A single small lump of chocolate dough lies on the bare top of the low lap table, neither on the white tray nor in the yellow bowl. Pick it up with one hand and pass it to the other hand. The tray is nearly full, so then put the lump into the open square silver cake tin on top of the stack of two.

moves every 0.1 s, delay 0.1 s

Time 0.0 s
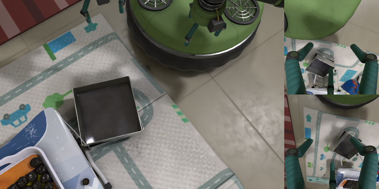C573 R469654368500600500598500483102e431587426 L542665356500600500598500483102e611612350

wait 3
Re499501500 Le500503499
R500499500e498503499 L500499500e499505498
Re497504499 Le499507497
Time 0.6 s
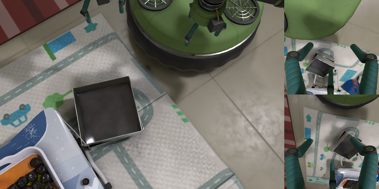C573 R469654368500600500598500483102e431587426 L542665356500600500598500483102e611612350

Re497505499 Le499509497
Re497506499 Le498510496
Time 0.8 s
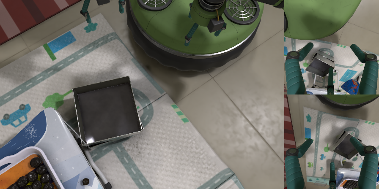C573 R469654368500600500598500483102e430588426 L542665356500600500598500483102e611613349

Re496507498 Le498512496
Re496508498 Le497514495
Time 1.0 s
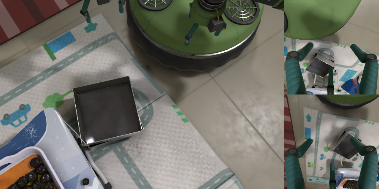C573 R469654368500600500598500483102e430589425 L542665356500600500598500483102e611615349

Re495509498 Le497516495
Re495510497 Le496517494
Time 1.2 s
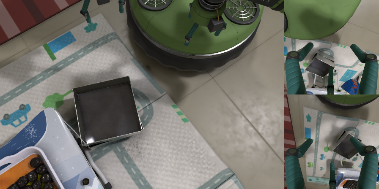C573 R469654368500600500598500483102e429590425 L542665356500600500598500483102e611617348

Re495511497 Le496518494
Re495512497 Le495519493
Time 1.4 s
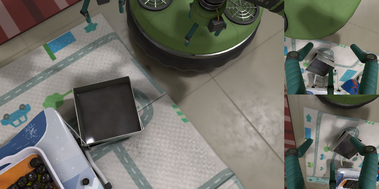C573 R469654368500600500598500483102e428592425 L542665356500600500598500483102e610620347

Re495513497 Le494520493
Re495514497 Le493521492
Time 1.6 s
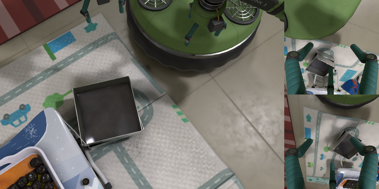C573 R469654368500600500598500483102e428593424 L542665356500600500599500483102e610622346

Re496515496 Le492522492
Re496517496 Le491522492
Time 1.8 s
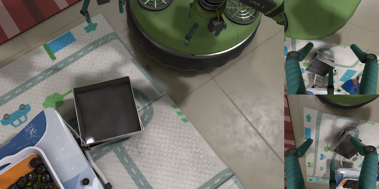C573 R469653368500600500598500483102e427595424 L542665356500600500598500483102e609626345

Re496517496 Le491521491
Re497519496 Le491516488
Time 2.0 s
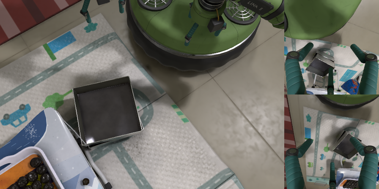C573 R469653368500600500598500483102e426598423 L542665356500600500598500483102e607629344

Re497519496 Le492510484
R499500500e498521495 Le493505481
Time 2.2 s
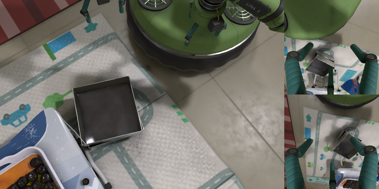C573 R469653368500600500598500483102e426601423 L542665356500600500598500483102e606632342

R499500499e499523494 Le493503481
Re499525493 Le494502482
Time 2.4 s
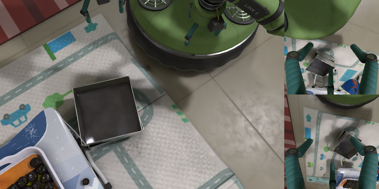C573 R469653368500600500598500483102e425604422 L542665356500600500598500483102e605633339

Re499525493 Le494502483
Re499526492 Le494502484
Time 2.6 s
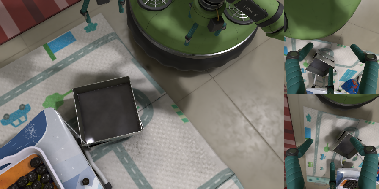C573 R469653368500600500598500483102e425607421 L542665356500600500598500483102e604634337

R501501501e499527491 Le493503486
Re500528490 Le493504487
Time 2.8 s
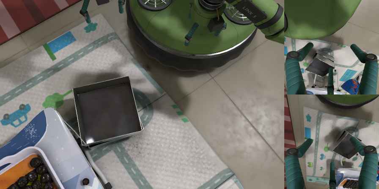C573 R469653368500600500598500483102e425611420 L542665356500600500598500483102e603634334

Re500529489 Le493504488
Re500529487 Le493504489
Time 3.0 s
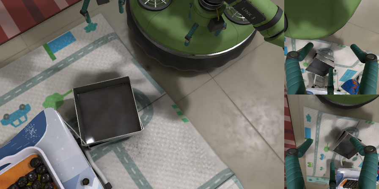C573 R469653368500600500598500483102e425615419 L542665356500600500598500483102e602635332

Re501530485 Le494505490
Re500527485 Le494505491
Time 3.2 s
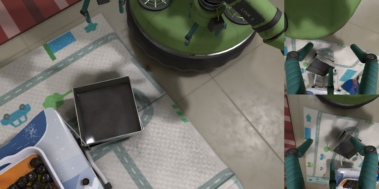C573 R469653368500600500598500483102e425620417 L542665356500600500598500483102e601635330

Re500521487 Le494505493
Re499512491 L500501500e495504494
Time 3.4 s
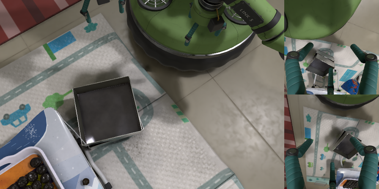C573 R469653368500600500598500483102e425625414 L542665356500600500598500483102e600636329

R500501500e498507494 Le496503495
Re498503496 Le497502496
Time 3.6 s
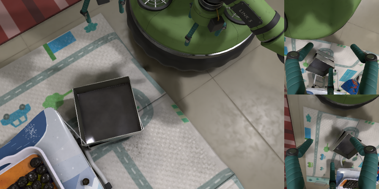C573 R469653368500600500598500483102e425627412 L542665356500600500598500483102e599637327

Re498502498 Le498502497
Re499501499 Le498501497
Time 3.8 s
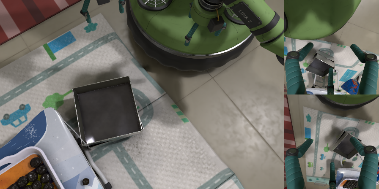C573 R469654368500600500599500483102e424628412 L542665356500600500598500483102e598637327

hold
R500501500 L500501500
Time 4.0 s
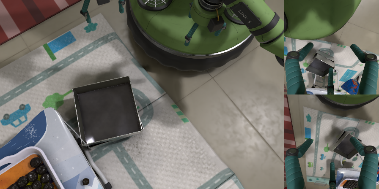C573 R469654368500600500598500483102e424628411 L542665356500600500598500483102e598637326

Re500501500 Le500501499
hold
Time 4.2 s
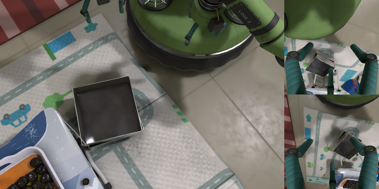C573 R469654368500600500598500483102e424628411 L542665356500600500598500483102e598637326

hold
hold
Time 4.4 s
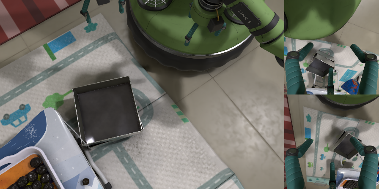C573 R469654368500600500599500483102e424628411 L542665356500600500598500483102e598637326

hold
R500499490498504499460 L500504491497503500460e506493498
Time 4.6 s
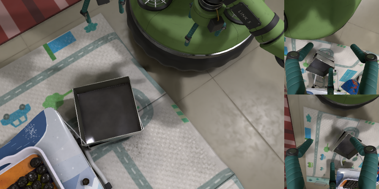C573 R469654368500600500598500483102e424628411 L542665356500600500598500483102e598638326

R500498478496509498460e501502489 L500508481493505501460e514485496
R499497463494514496460e502501483 L500512468488509501460e521475494
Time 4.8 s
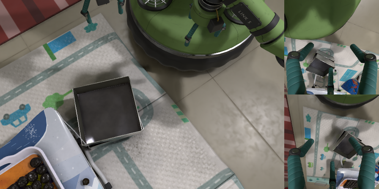C573 R469653367501600499598499481089e424628411 L542666355500600499598500481094e598637326

R499496453493518495460e503498480 L499514459485511502460e524469494
R498496446491521494475e503497478 L498514452482513502471e525464497
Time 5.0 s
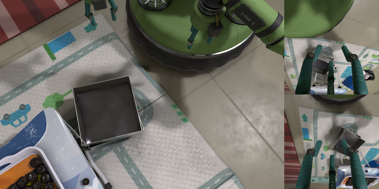C573 R469653361503600496596496473053e424629408 L542668350499600492597499477054e601634325

R498496443490522494500e504495478 L497514449481514503500e525466498
R498496442490523494500e505495478 L496512449480515503500e521476498
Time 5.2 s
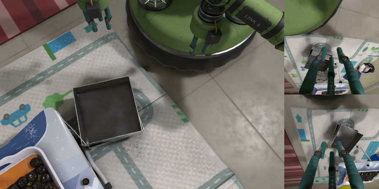C573 R469652352505599491592492463033e425629405 L541670342497598483595498470033e605629324

R497496441490523494500 L494511450480515503500
R497496441490523494500 L493509451480515502500
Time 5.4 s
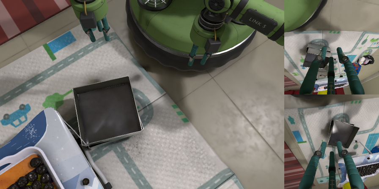C573 R468652343507599486587487452033e426628401 L541672334494596473593495463033e608624324

R497497441490523494500 L491507452480515502500
R498498441489523494500 L490505454480515502500
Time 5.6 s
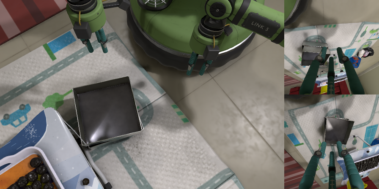C573 R468651334508598480580482442033e427628397 L539674326490593464590492456033e611623324

R497499441489523494500 L489503456480515503500
R497500441489522494500 L488502458480515503500
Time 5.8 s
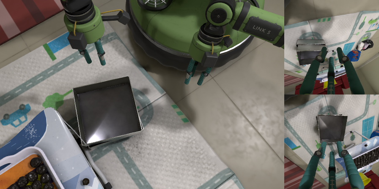C573 R467651325508596474571476434033e428629392 L538674319486588455586488450033e612623324

R496500441490522494500 L487500460480515503500
R497501441490523494500 L486499462480515503500
